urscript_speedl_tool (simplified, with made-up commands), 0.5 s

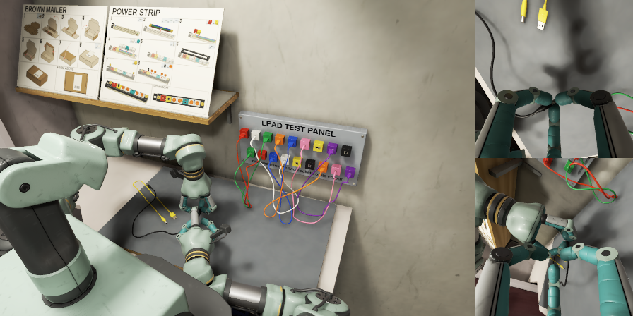R -152 653 670, -12 9 99, 1 100 -9, 22, tips 0 -19 133, 17 9 132, -16 10 133. L -154 704 753, 1 100 5, 10 -5 99, 7, tips 0 12 132, 10 -5 131, -11 -5 131. Base. Camera 799, -3 56 83, 100 6 0

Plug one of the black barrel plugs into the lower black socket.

right: speedl(in_tool([-0.019, 0.000, 0.055, 0.00, 0.22, 0.01]), a=5)
right: rq_move(215)
right: set_thumb([0.000, 0.000, 0.000])
right: set_index([0.000, 0.000, 0.000])
right: set_middle([0.000, 0.000, 0.000])
left: speedl(in_tool([0.002, 0.042, -0.005, 0.02, 0.01, -0.07]), a=5)
left: rq_move(255)
left: set_thumb([0.000, 0.000, 0.000])
left: set_index([0.000, 0.000, 0.000])
left: set_middle([0.000, 0.000, 0.000])
set_base([0.000, 0.000, 0.000])
